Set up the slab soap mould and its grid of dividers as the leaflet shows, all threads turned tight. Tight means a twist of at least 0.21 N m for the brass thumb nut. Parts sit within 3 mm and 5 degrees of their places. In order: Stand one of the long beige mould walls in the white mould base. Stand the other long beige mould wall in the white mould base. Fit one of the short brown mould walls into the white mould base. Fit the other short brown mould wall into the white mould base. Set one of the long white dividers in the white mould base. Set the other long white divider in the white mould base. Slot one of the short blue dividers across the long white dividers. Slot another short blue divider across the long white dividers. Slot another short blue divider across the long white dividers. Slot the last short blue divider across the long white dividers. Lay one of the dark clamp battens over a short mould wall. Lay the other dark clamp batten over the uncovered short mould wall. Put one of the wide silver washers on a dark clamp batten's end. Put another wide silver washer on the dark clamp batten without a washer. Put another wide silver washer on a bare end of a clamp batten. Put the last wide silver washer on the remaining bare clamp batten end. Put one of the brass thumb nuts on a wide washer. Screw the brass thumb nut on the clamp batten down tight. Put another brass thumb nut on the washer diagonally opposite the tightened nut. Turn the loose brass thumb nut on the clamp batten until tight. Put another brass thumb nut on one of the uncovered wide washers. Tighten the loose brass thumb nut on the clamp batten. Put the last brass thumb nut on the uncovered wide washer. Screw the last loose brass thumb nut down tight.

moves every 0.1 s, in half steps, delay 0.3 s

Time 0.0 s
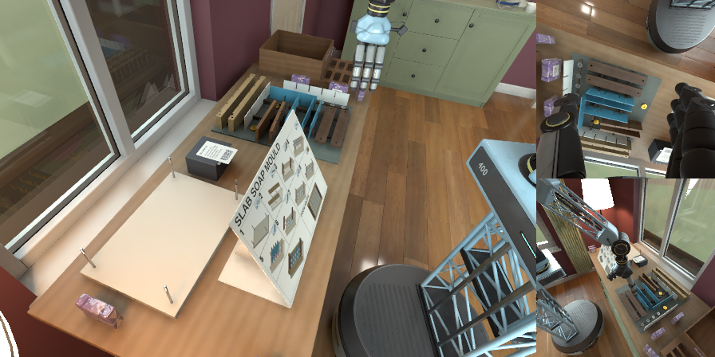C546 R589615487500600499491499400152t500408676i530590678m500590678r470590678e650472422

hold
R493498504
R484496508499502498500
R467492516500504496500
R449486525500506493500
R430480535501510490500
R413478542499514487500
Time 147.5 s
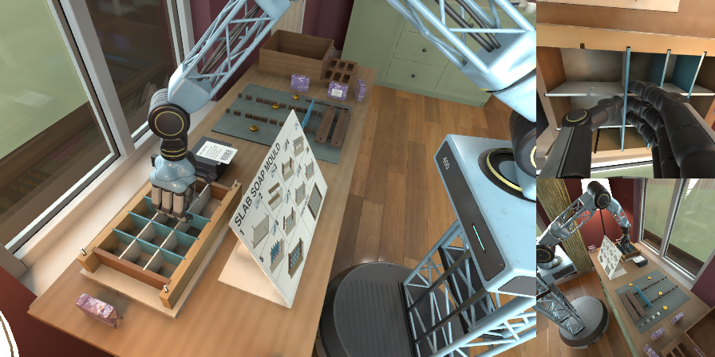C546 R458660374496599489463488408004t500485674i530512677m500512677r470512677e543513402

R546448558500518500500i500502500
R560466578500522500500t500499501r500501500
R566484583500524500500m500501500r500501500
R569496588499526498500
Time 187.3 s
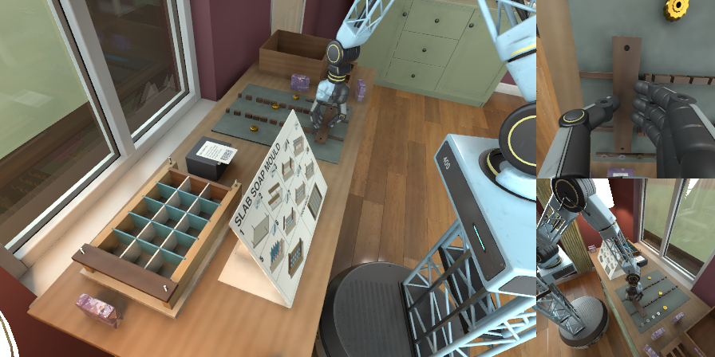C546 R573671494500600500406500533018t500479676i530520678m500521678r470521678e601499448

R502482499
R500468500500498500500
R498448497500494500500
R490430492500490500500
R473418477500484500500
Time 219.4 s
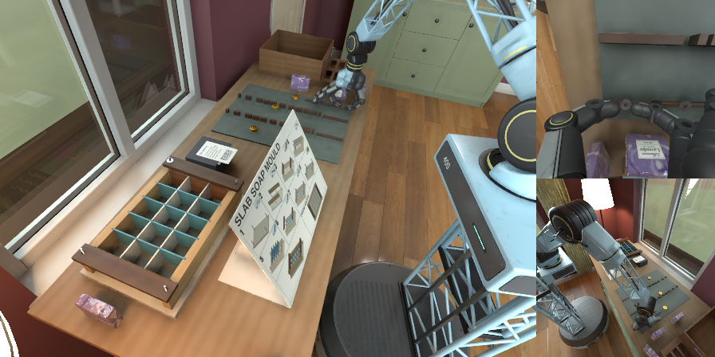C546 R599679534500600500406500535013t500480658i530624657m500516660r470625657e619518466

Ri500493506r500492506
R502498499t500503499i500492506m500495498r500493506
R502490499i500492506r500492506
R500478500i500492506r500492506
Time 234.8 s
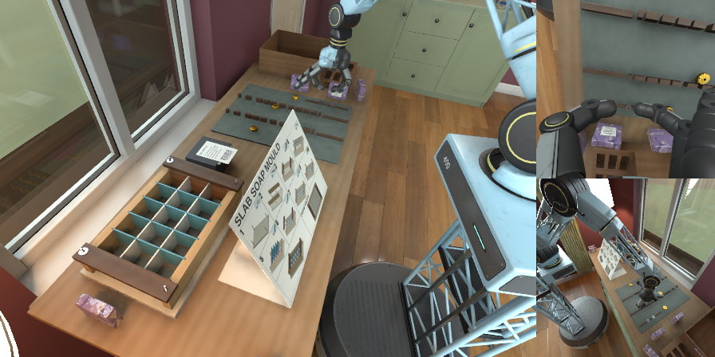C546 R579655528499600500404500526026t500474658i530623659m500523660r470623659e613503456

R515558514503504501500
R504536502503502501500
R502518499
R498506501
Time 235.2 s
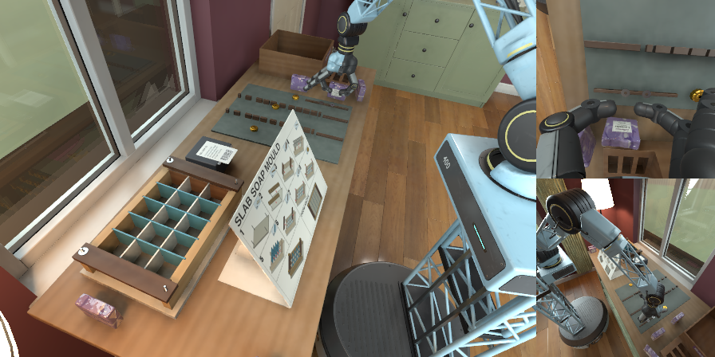C546 R588667537500600499405500532026t500474658i530623659m500523660r470623659e615514464

hold
R499500498
hold
hold
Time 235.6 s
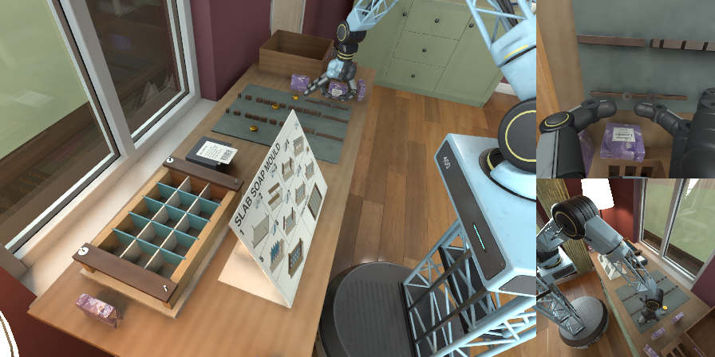C546 R588671538500600500405500532026t500474658i530623659m500523660r470623659e615516465

R497502499
R497506499500502500500
R497510499
R499512498
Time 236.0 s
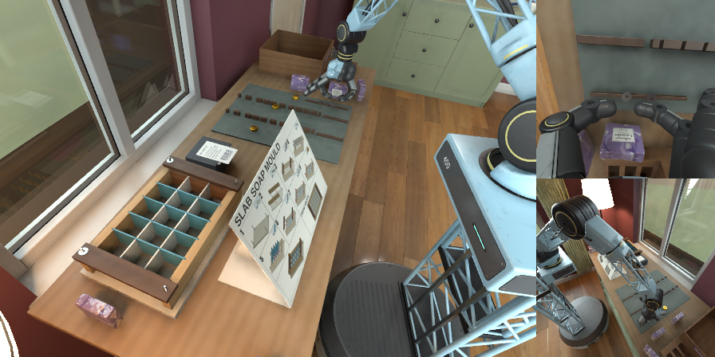C546 R588671538500600500405500532026t500474658i530623659m500523660r470623659e615516465

R499512498
R499512498
R499512498
R500512500
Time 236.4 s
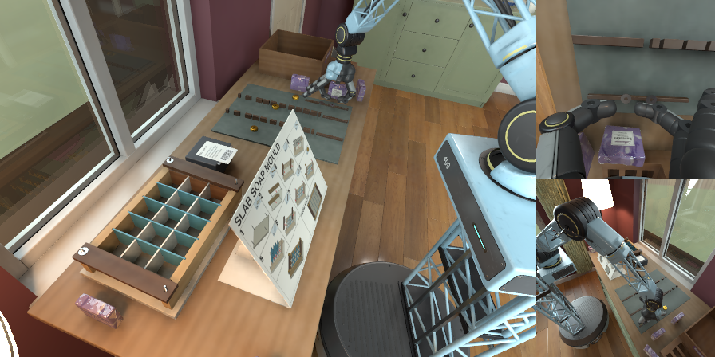C546 R588674537500600500406500533026t500474658i530623659m500523660r470623659e614517465

R500510500
R500510500
R499512498
R500512500
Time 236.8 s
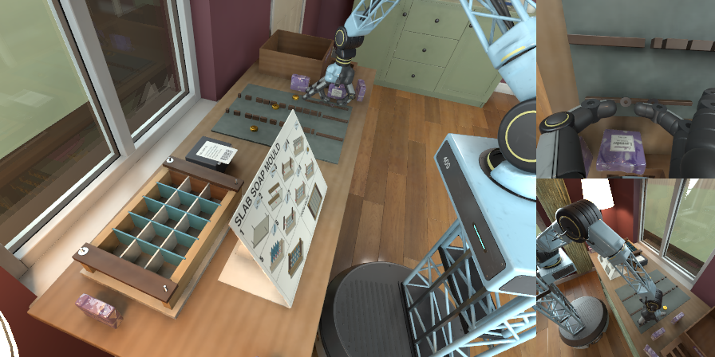C546 R587676537500600500406500533026t500474658i530623659m500523660r470623659e614519466

R500512500
R500510500
R499508498
R500500500
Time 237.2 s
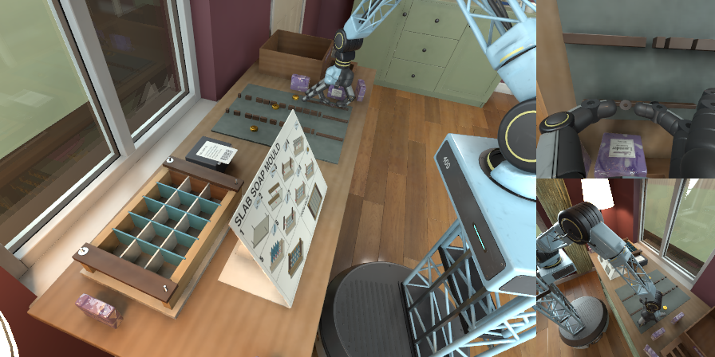C546 R587679538500600500406500533026t500474658i530623659m500523660r470623659e613520467

hold
hold
hold
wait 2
R499500498t500502500i500502498m500498500r500502498
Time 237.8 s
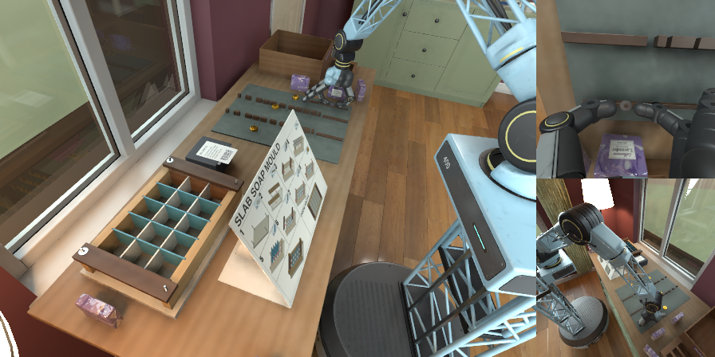C546 R587679538500600500406500533025t500474658i530623659m500523660r470623659e613521467

Rt500505500m500495500
R499500498500498500500
Rt500504500m500495500
Rt500503500m500495500
Rt500503500m500495500
Rt500503500m500495500
Rt500499499m500499499
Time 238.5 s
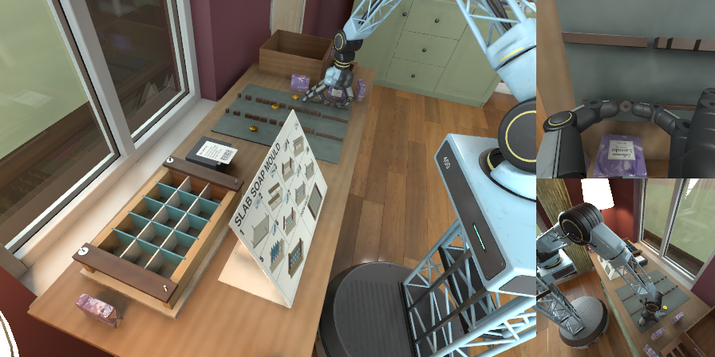C546 R587679537500600500405500532016t500479658i530622659m500518660r470622660e613521467

R500502500t500501498i500501499m500496497r500501499
Rt500502498i500496503m500495497r500496503
R502496499t500503499i500494505r500494505
R502490499i500494505r500494505
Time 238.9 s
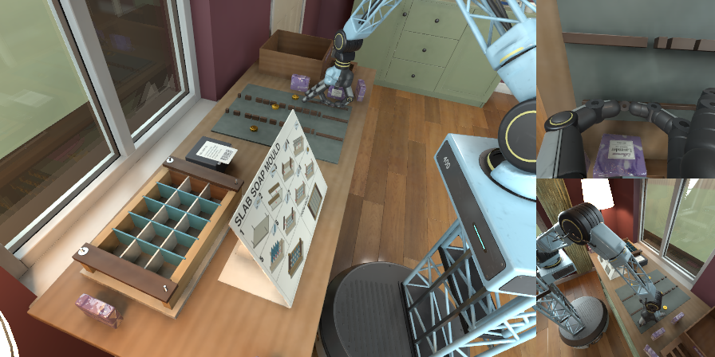C546 R587679537500600500405500532013t500479658i530622660m500515660r470622660e613521467

R500480500i500496503r500497502
R500470500r500497502
R497450499500496500500
R494432494497492499500i500499501r500496502
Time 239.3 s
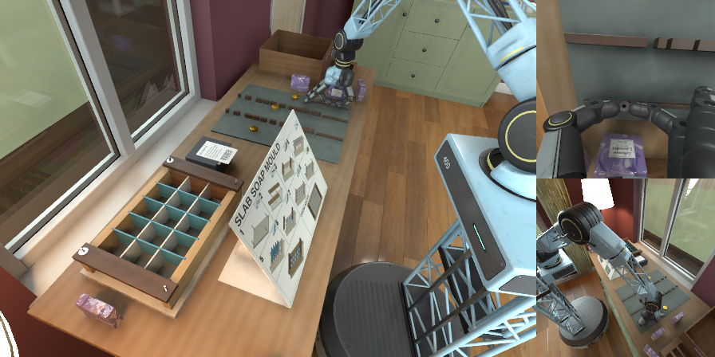C546 R588677537500600500405500532012t500479658i530613666m500515660r470613667e614520466

R479418480497484499500
R462418465500478500500r500495503
R441434445500472500500r500494503
R427456431500470500500
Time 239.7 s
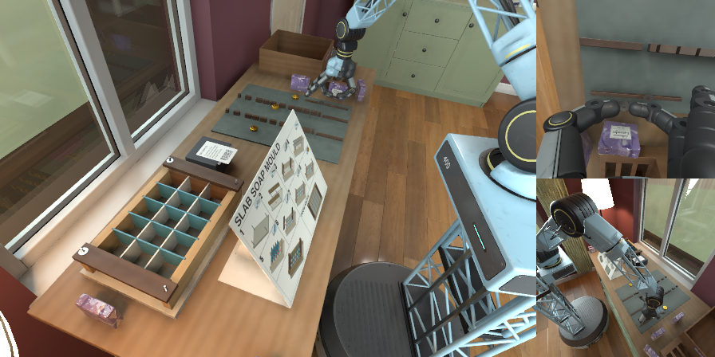C546 R586664536500600500404500526012t500479658i530612668m500515660r470608669e615511462

R420476424499468498500r500495503
R416482422499466498500
R417486421498464501500
R419486422498462501500
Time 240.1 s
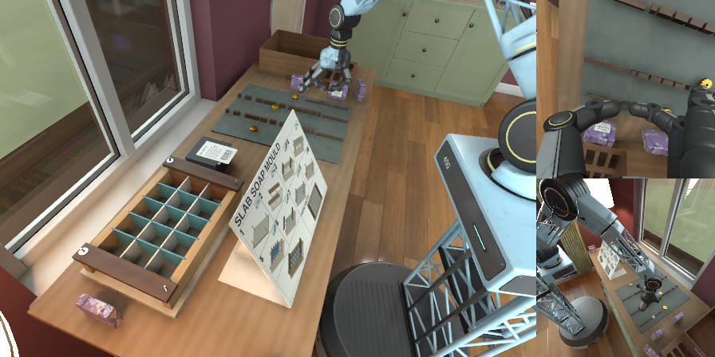C546 R572654522500600500400500505012t500479658i530610669m500515660r470603672e611500453

R421486423498462501500
R421486426500462500500
R425486425500462500500
R428488426500462500500
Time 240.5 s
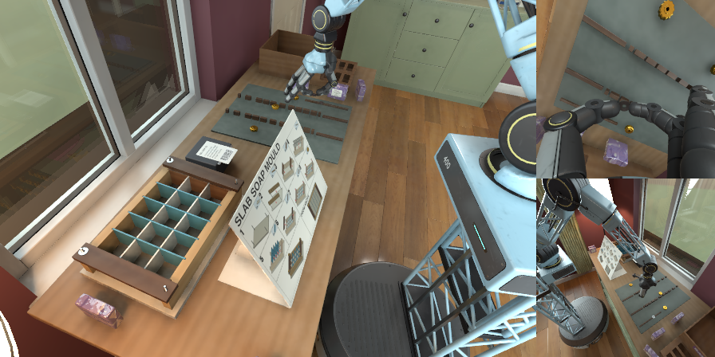C546 R557651508500600500402500481012t500479658i530610669m500515660r470601674e606497448

R432488425498462501500
R434486424498462501500
R439486423499462498500
R439486420500462500500
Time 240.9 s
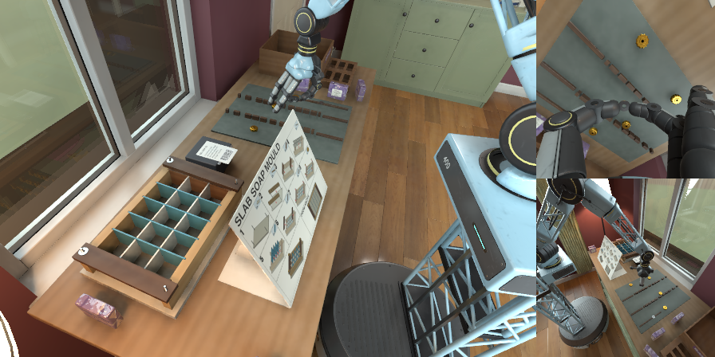C546 R540648490500600500412500452012t500479658i530610669m500515660r470601674e598492440

R441488419498462501500
R447488418498462501500
R447486418500462500500
R448486412500462500500
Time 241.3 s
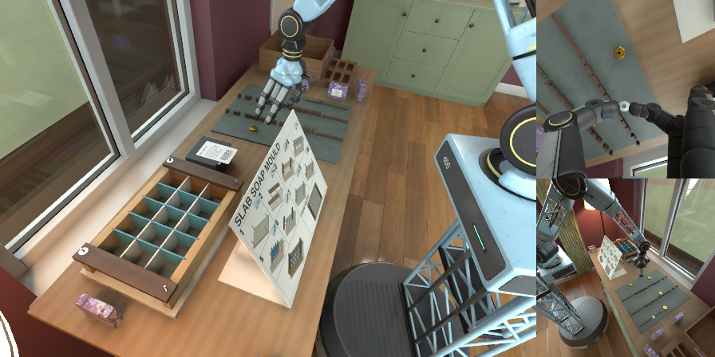C546 R527646473500600500429500429012t500479658i530610669m500515660r470601674e594490434

R451488410500462500500
R454488410498462501500
R456486406498462501500
R456486402498462501500
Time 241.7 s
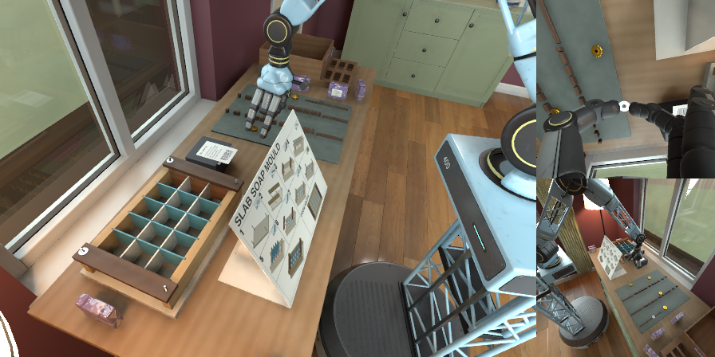C546 R517643455500600500452500413012t500479658i530610669m500515660r470601674e589487428

R456486399500462500500
R457486397500462500500e478496474
R456486395500464500500
R457486397500464500500
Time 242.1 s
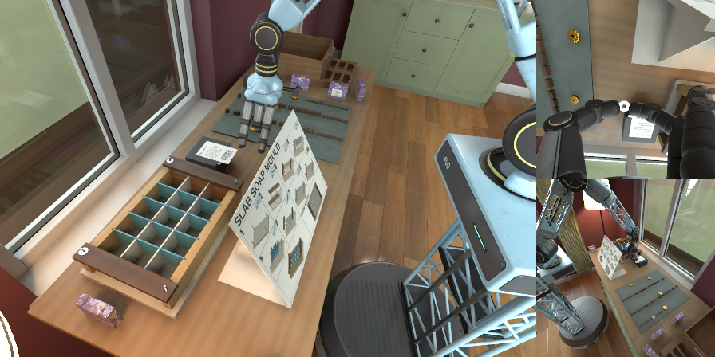C546 R508640435500600499478499403012t500479658i530610669m500515660r470601674e585485422

R454490396500466500500
R455500398497468499500
R461526410497472499500
R469550429498476501500
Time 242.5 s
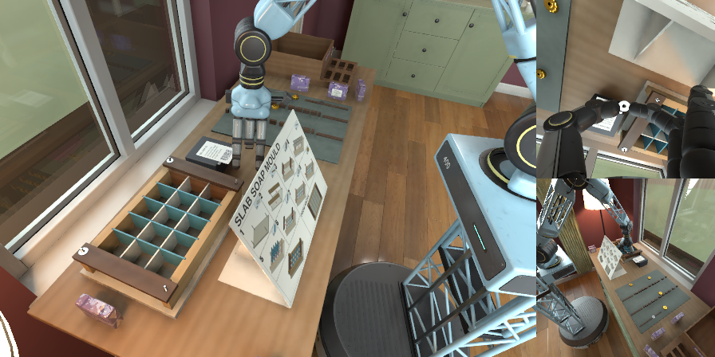C546 R499637413500600500504500400012t500479658i530610669m500515660r470601674e579485415

R483556456500482500500
R494546480500488500500
R499530496501494502500
R500516500
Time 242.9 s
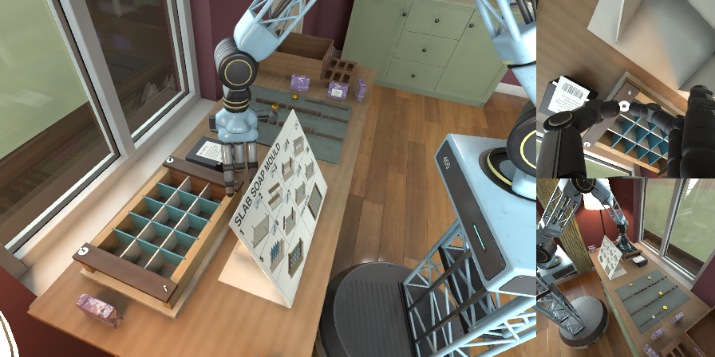C546 R492646398501600499522499402012t500479658i530610669m500515660r470601674e569490412

R500506500500498500500
R500500500
hold
hold
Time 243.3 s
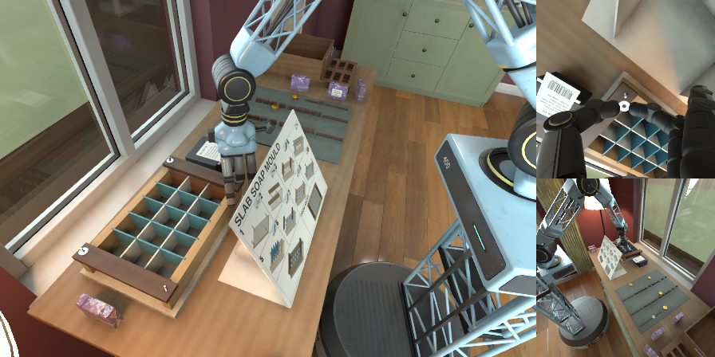C546 R492650397501600500525500403012t500479658i530610669m500515660r470601674e566493412

R500500500
R502506499
R502510499
R503512498
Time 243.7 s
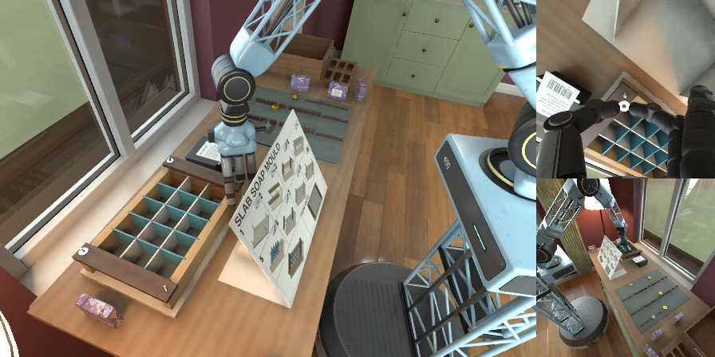C546 R492650397501600500525499403012t500479658i530610669m500515660r470601674e566493412

R503510501499500503500
R503512501
R502512499
R501512497
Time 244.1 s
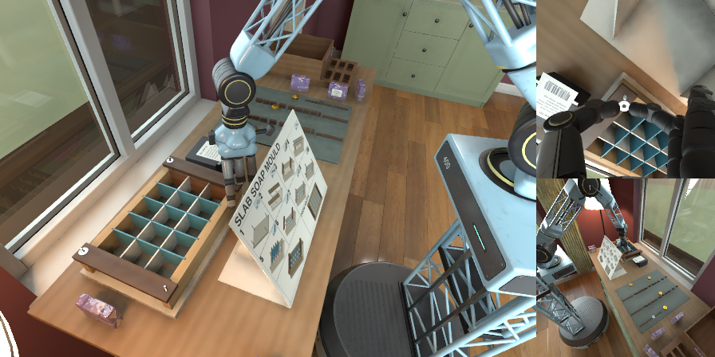C546 R493652397500600499525499403012t500479658i530610669m500515660r470601674e565494412

R502510499
R501510502
R500512500
R500512500
